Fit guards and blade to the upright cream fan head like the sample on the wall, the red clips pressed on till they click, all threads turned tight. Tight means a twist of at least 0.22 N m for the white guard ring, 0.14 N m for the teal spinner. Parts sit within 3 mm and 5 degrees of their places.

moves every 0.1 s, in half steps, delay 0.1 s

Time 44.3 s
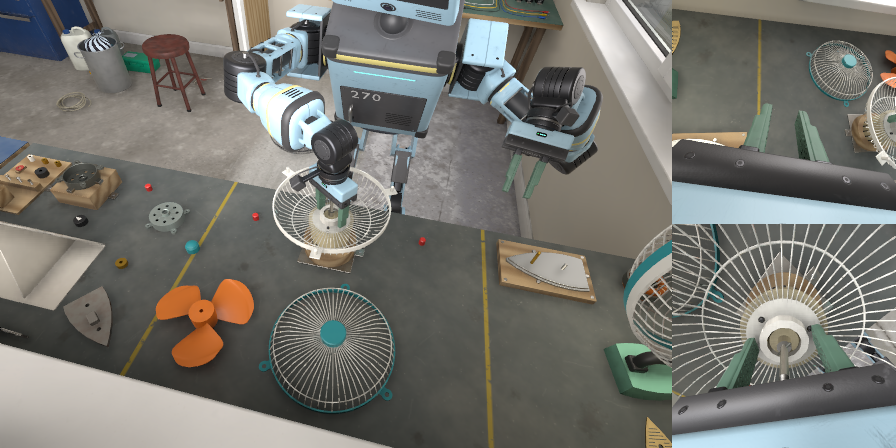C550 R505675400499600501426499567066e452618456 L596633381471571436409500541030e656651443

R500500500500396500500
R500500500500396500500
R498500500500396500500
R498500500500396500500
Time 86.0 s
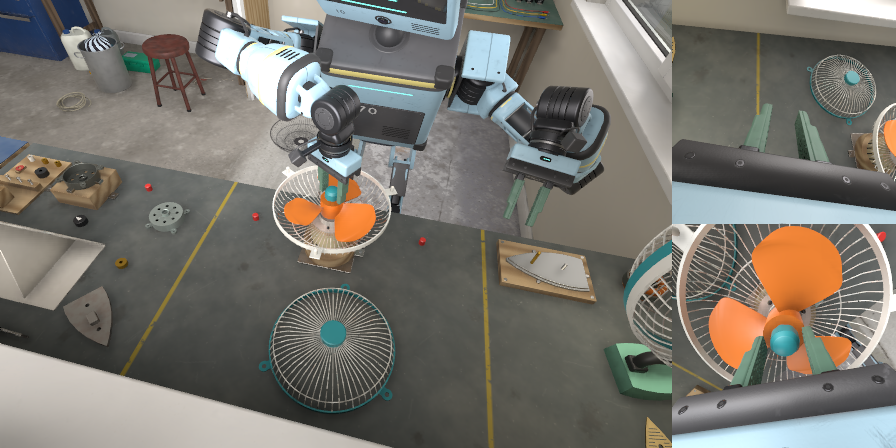C550 R505657400500600501421499562044e446594449 L591633362471571436409500542030e652651424

R500500500500386500500
R500500500500386500500
R500500500500388500500e495516495
R500500500500388500500
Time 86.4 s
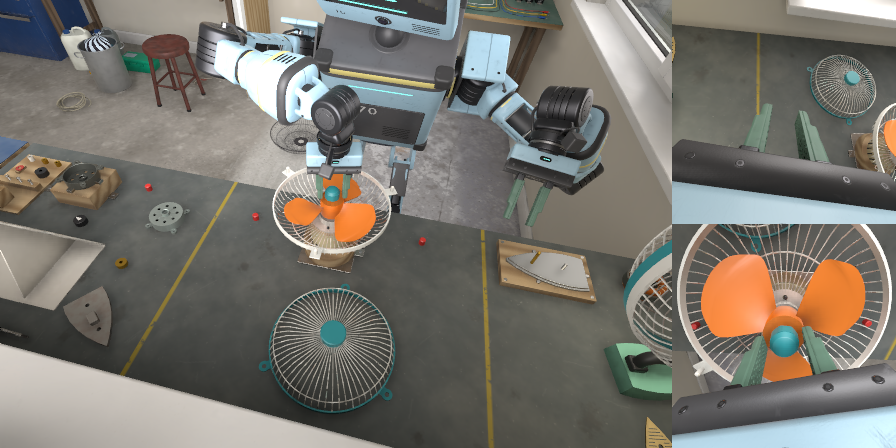C550 R505657400500600501401500483044e444599447 L591633362471571436409500542030e652651424

R500500500500388500500
R498500500498390500500
R498500500498388500500
R500500500500386500500e499516494
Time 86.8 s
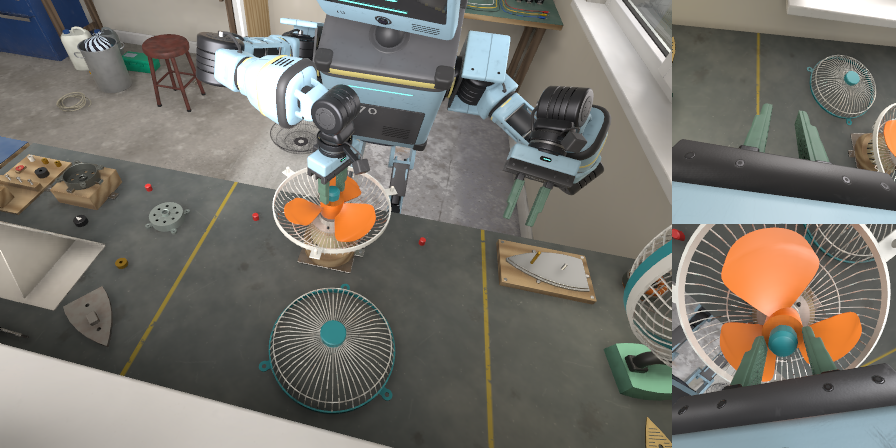C550 R504657400499600500446500416044e443603446 L591633362471571436409500542030e652651424

R500502500500388500500
R500500500500388500500
R500502500500386500500
R502500500500388500500e501512496
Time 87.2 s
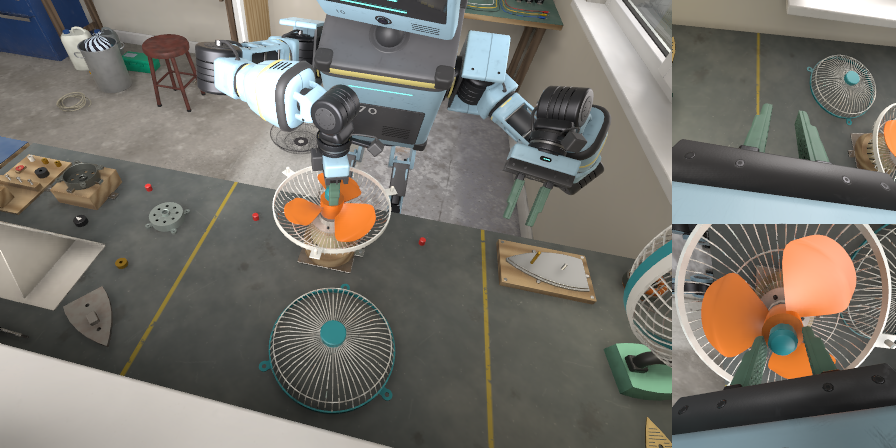C550 R504657400499600500526501403044e442607445 L591633362471571436409500542030e652651424

R500500500500388500500
R500498500500388500500
R500502500500388500500
R500500500500386500500e498512499
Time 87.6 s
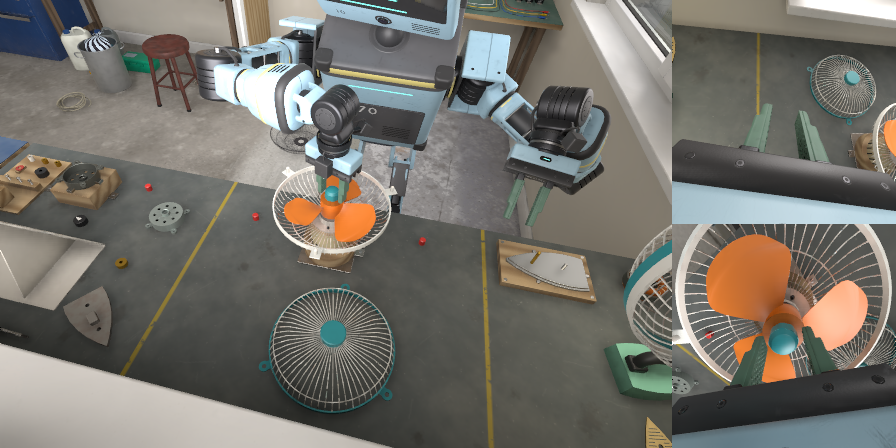C550 R505657400499600501589501453044e442610444 L591633363471571436409500542030e652651424

R500500500500388500500
R500500500500388500500
R500502500500388500500
R500500500498394500500e500510498
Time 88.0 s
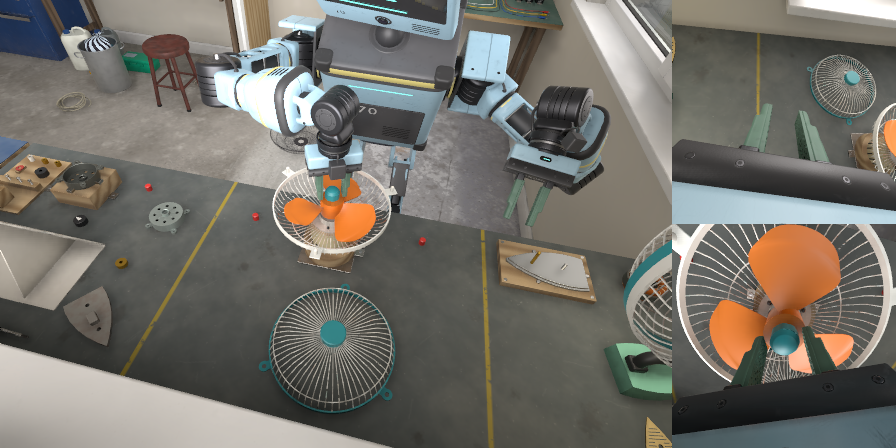C550 R505657400500600501594500533044e442613443 L591633363471571436409500542030e652651424

R500500500498432500500
R500498500500474500500
hold
hold
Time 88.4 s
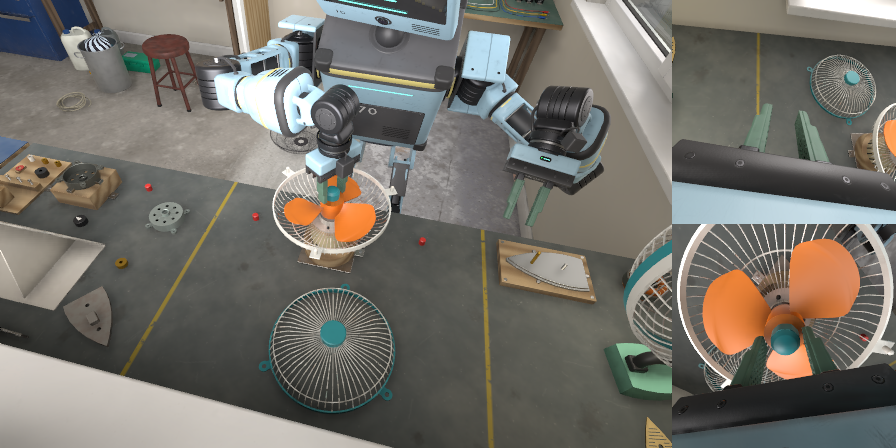C550 R505657400499600501573500568044e442615442 L591633363471571436409500542030e652652424

R500500500500502500480
hold
hold
hold
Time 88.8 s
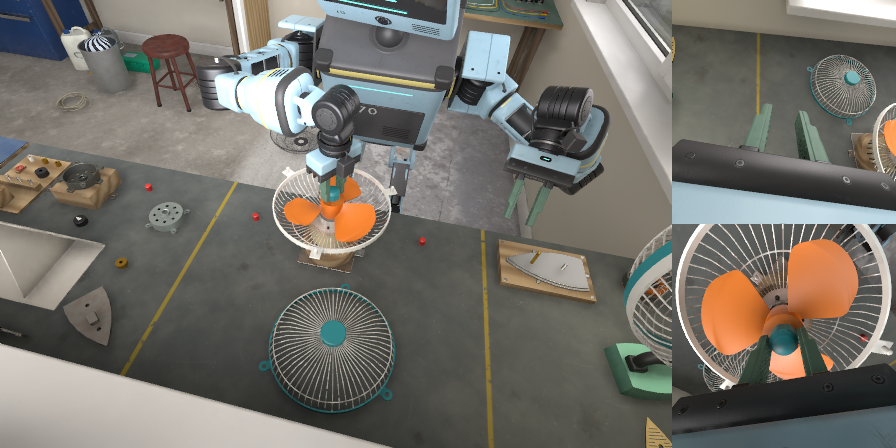C550 R505657400499600501573500568033e442615442 L591633363471571436409500542030e652652424

R498500499500508500500
R498500499500546500500
R498500499500588500500
R498500500500608500500e499482504
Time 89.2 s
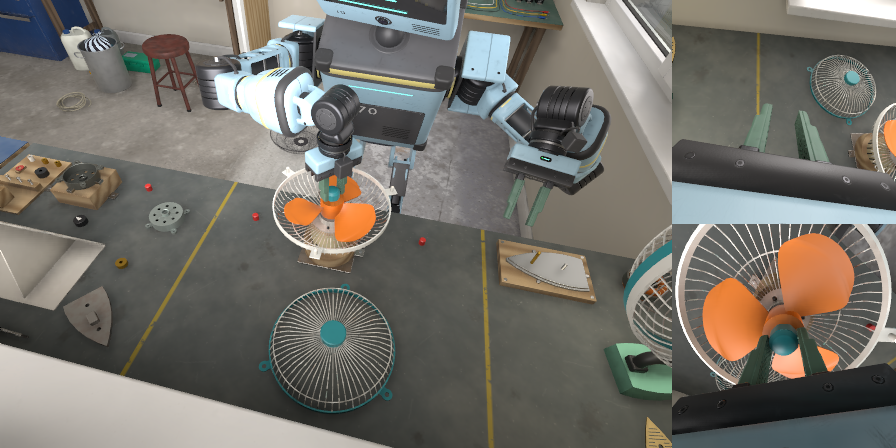C550 R505657400500600501587500550032e442615442 L591633363471571436409500542030e652652424

R498500500500614500500
R500500502500614500500
R500500502500614500500
R500500502502614500500e503482503
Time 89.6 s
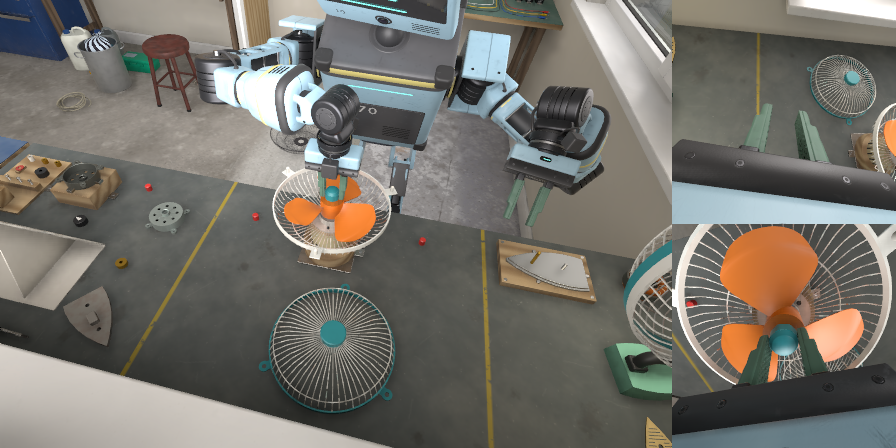C550 R505657400500600500595501470032e442612443 L591634362471571436409500542030e652651424

R502500501502612500500
R502500501500612500500
R504500501500614500500
R504500501500614498500e503478505
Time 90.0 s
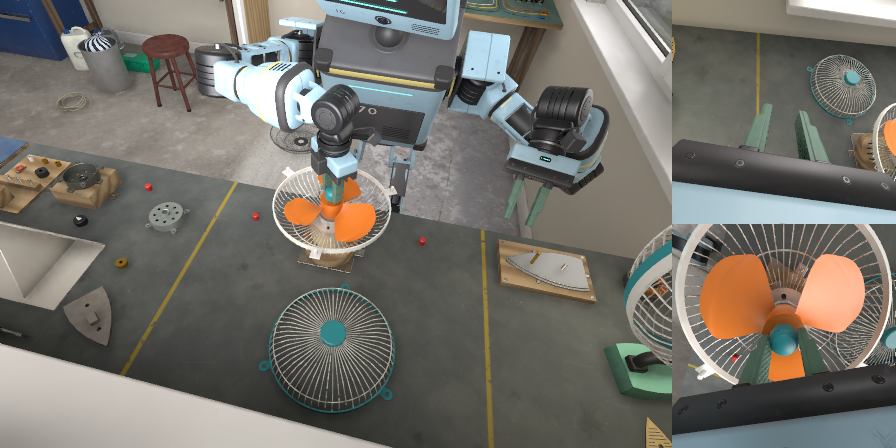C550 R505657400499600500542501409032e442608444 L591633362471571436409500542030e652651424

R506500501500612498500
R506500501500610498500
R506500499500612498500
R508500498500612498500
